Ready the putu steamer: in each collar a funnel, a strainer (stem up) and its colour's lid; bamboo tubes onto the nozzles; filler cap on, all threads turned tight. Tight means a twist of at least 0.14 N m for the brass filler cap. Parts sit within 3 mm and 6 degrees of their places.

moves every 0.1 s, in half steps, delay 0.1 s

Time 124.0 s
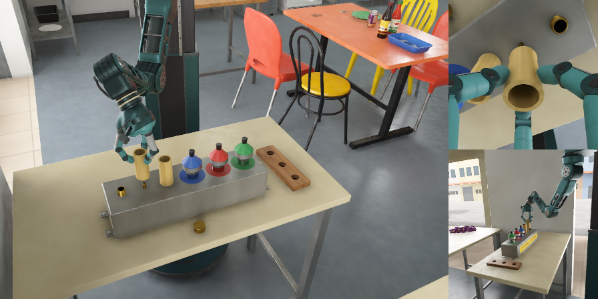C536 R445655458500600501420500559031t500476651i521512651m480512652e442629526

R503502495
hold
R502500501499500502500
hold
R500500500
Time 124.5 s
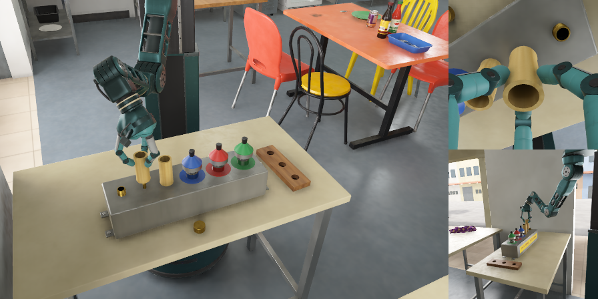C536 R445656457500600500419500558031t500476651i521512651m480512652e443628525

hold
R500506500
R500514500
R501520503
R501520503
R500520500
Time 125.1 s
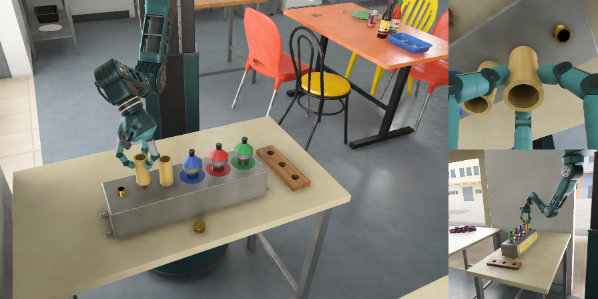C536 R445658457500600500419500558031t500476651i521512651m480512652e443629526

R500518500
R500518500
R500518500
R500514500i482489491m519488489
R500510500
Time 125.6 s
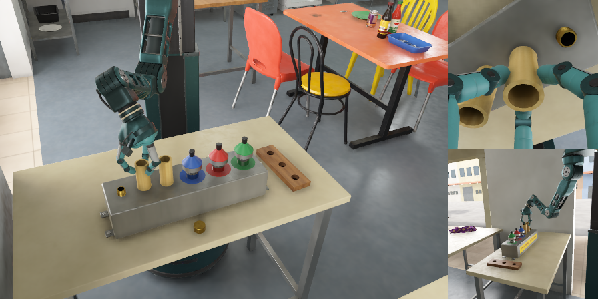C536 R445663457500600500419500558031t500476651i521512651m480512652e443630528

Rm519488490
hold
Rm518488490
hold
Rt500511496i486491494m514491493
Rt500504499i495497498m505497498
R500500500t500499500i501500500m499500500
Rt500499500
Rt500498500i501501500m499501500
Rt500498500i502501500m498501500
R500498500t500496500i503502500m497502500
R500482500t500497500
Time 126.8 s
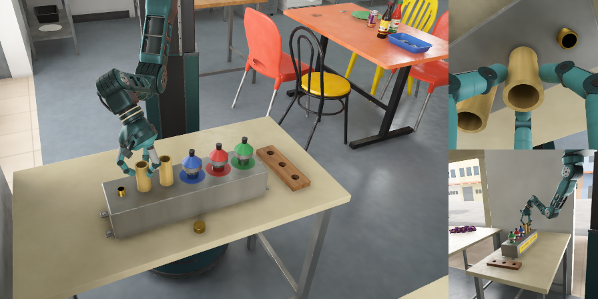C536 R445664457500600500419500558037t500473652i524514652m477513652e443630528

R500464500m497502500
R504454498t500497500i503502500m496502500
R509454494501502498500t500497501
R524462484501506498500t500497501i503502501
R540472473500510500500m498501501
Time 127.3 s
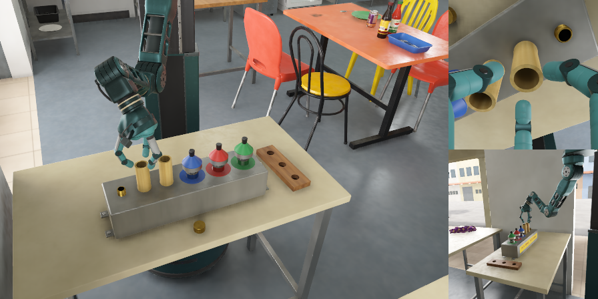C536 R446655456501600500419500559047t500468652i527516652m472516652e443628525

R561482462500518500500t500499500
R575494455500524500500
R585514454500528500500
R586536457499530502500
R581560463499532502500
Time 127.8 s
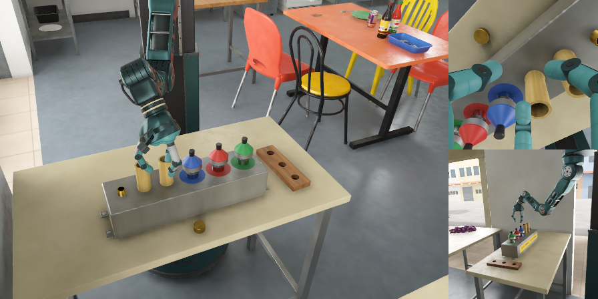C536 R464654446500600501432500573050t500467653i529517653m471517653e451624519

R573578470498532499500
R564590481498528499500
R554596489498524499500
R540592496497518501500
R529586502497514501500
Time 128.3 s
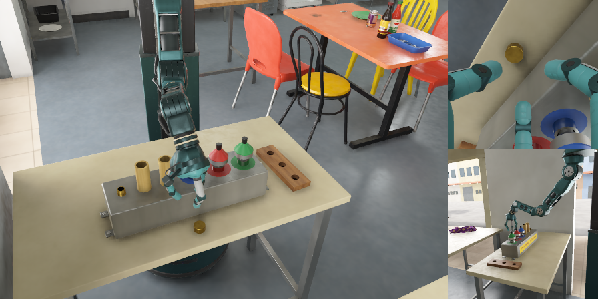C536 R481675440500600501452499588050t500467652i529517653m471517653e461624520

R520574505
R515560507
R506546506
R502532504
R501518503
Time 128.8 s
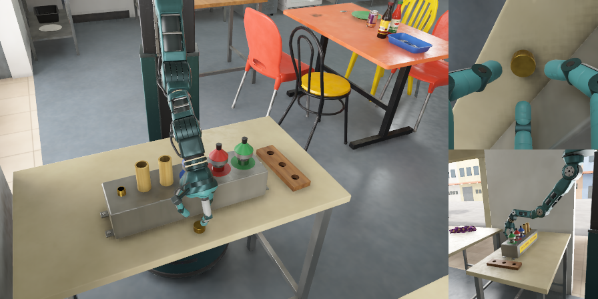C536 R485690441500600500456500590050t500467652i529517653m471517653e464625521

hold
hold
hold
R500512500
R500524500
R500532500
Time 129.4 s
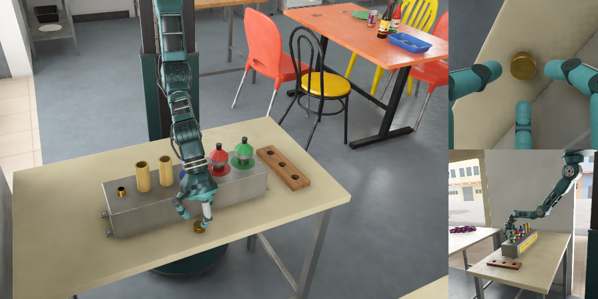C536 R485693441500600500456500590050t500467652i529517653m471517653e464626521

R501534498t500503500i497498500m503498500
R501532498t500508500i492496500m508495500
R501528498t500512500i489494500m511494500
R500522500t500503500i496498499m504498499
R500514500t500507497i491495496m509495496
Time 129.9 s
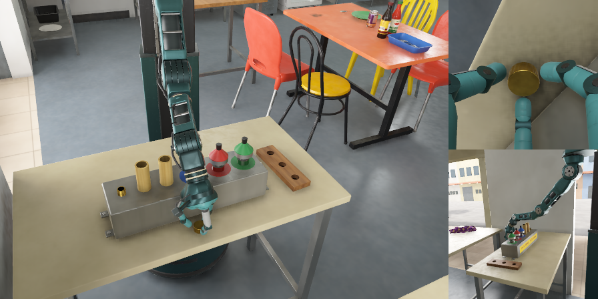C536 R485701441500600500455500590037t500474653i523513653m477513653e465623519

R500506500t500503500i499499500m501499500
Rt500505499i494497498m506496498
Rt500509497i489493495m512493495
Rt500513494i483490491m518490491
hold
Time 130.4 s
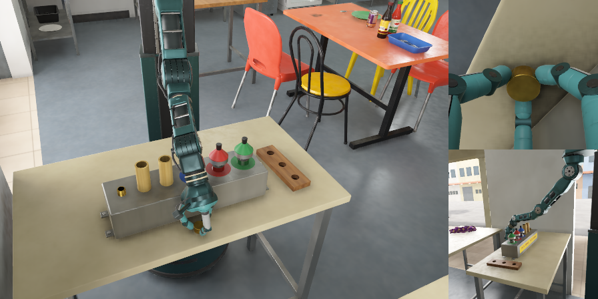C536 R485703441500600500456500590028t500478652i520511652m480511652e465622518

Ri484491492
R500498500m516491492
R498484496
R494466491500502500500
R481448481
R467438473
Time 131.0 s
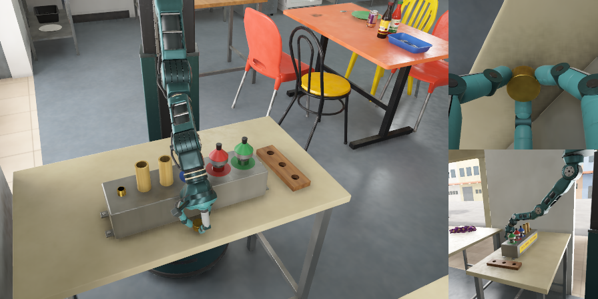C536 R484698440500600500456500590027t500478652i519511651m481511652e464623519

R450428467500496500500
R438422467501490498500
R426422471503482499500
R419422476502476501500
R413428484500470500500
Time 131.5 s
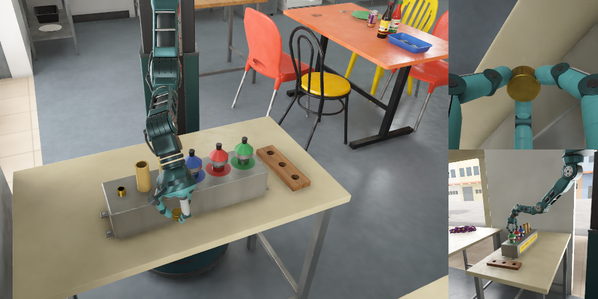C536 R469680433500600500448500586027t500478652i519511651m481511652e458620514

R409432491500466500500
R403440501500464500500
R400448513500464500500
R405464528500466500500
R416478540502470501500
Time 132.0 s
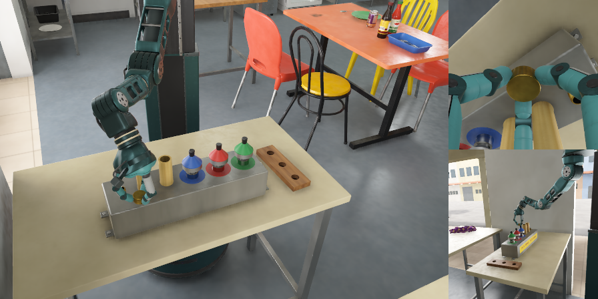C536 R445664433500600500425501566027t500478652i519511651m481511652e444614510

R433498551502478501500
R448512557502488501500
R465524556
R481526549501502498500i484492493m517492492
R493526538501506498500i484492493m517492492
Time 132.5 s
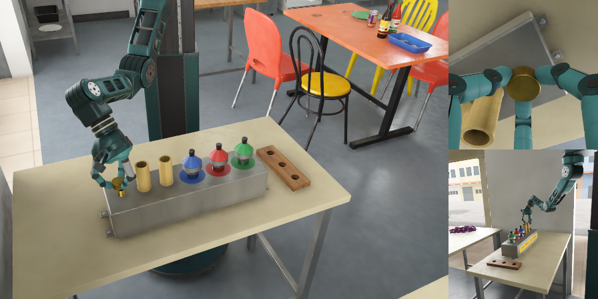C536 R431666446500600500417500556027t500478652i519511651m481511652e435620517

R498522527500506500500i484492493m517492492
R499514513502504501500i484492492m517492492
R500506504502502501500i483492492m517492492
Ri483492492m517492492
Ri483492492m517492492
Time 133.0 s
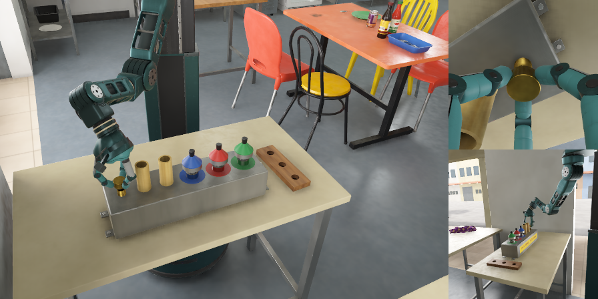C536 R430670450500600500419500559027t500478652i519511652m481511652e436625522

R500500500i483492492m517492492
R502506501i483492492m517492492
R502514501i483492492m517492492
R500518500i483492492m517492492
R500520500i483492492m517492492
R500518500i483492492m517492492
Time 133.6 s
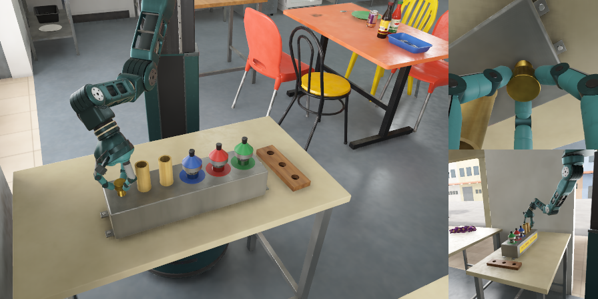C536 R431672450500600500419500559027t500478652i519511652m481511652e436625523

R500518500i483492492m517492492
R500514500t500511495i483492492m517492492
R500510500i483492492m517492492
R500506500i484493492m518492491
Ri484493492m518492491
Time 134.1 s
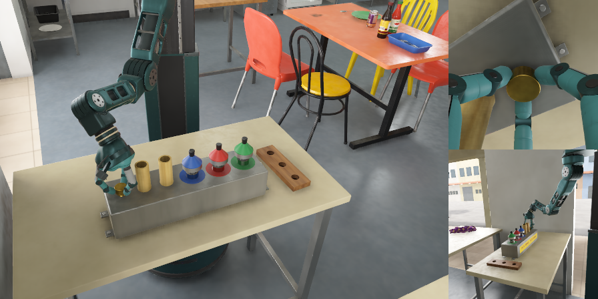C536 R430676450500600500419500559027t500478652i519511652m481511652e436625523

Ri483493492m518492491
Ri484493492m517493492
R500504500500504500500t500514494i481491490m520491490
R500504500500520500500t500519491i475488486m526487485
R501506498500540500500i474487485m527487484
R501504498500550500500i474487485m527487484
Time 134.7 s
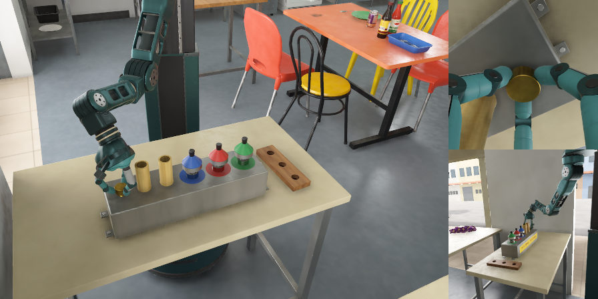C536 R430676450500600500424500566027t500479652i519511651m481511652e436626524

R500504500500550500500t500514493i480490489m521490489
R501504498500532500500t500505498i493497497m507496497
R501502498t500499500i501500500m499500500
Rt500499500m499501500
Rt500498500i501501500m499501500
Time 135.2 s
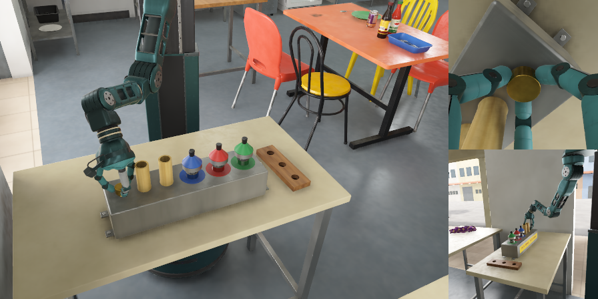C536 R431676450500600500445500584030t500477652i520512652m480512652e439630528

Rt500498500i501501500m499501500
R500502500500494500500t500495500i504502500m496502500
R500500500500460500500t500495500i505503500m496503500
R498500503500430500500
R490500520500442500500
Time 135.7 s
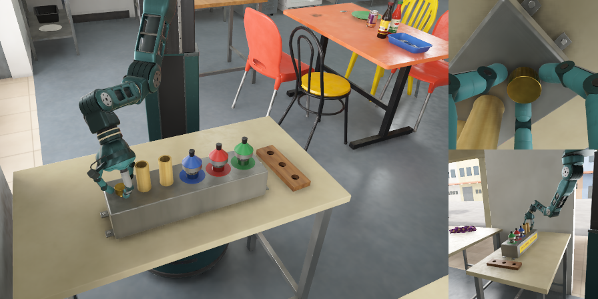C536 R431676450500600500431500573040t500472652i524514652m475514652e438629527

R483502532501474498500t500499501
R475502518
R472504492
R476504471
R484504462t500509498i500500501
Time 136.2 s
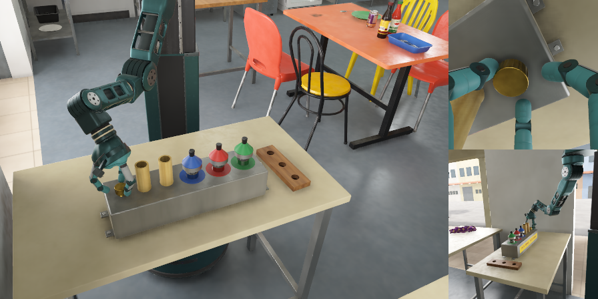C536 R427676452501600500418501558048t500463654i526515652m474515652e434626525

R503504462t500510497
R523500470t500505498
R540498485t500499500
R551498494m505497500
R547500503m509495499
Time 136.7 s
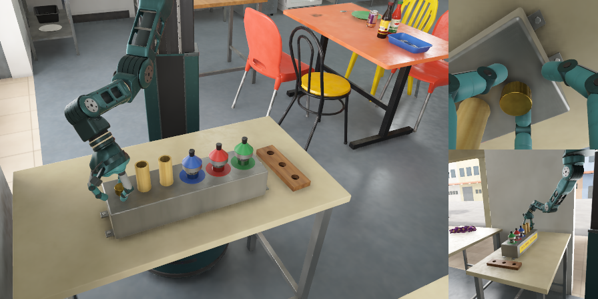C536 R430677446501600501419500558048t500472652i526515653m466520654e434621518

R534500517m511494498
R518502532m508495498
R501502540m502499499
R487502544i498499499m498501500
R478502540i493496498
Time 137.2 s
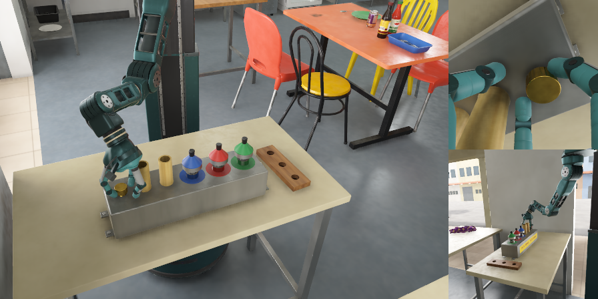C536 R435676451500600499419500558046t500471652i533519654m477513652e439627524

R471502524i490494497
R465500507i490494497
R463500487i497498499
R466500472i501500500
R473502460i502501501
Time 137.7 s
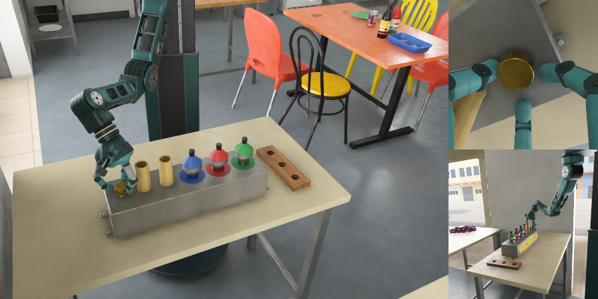C536 R429677454501600500419501558045t500464654i523514651m474515652e435628526

R483502459t500508498i502501501
R503500464t500509498
R522498471t500504499
R540500485t500500501
R552500492
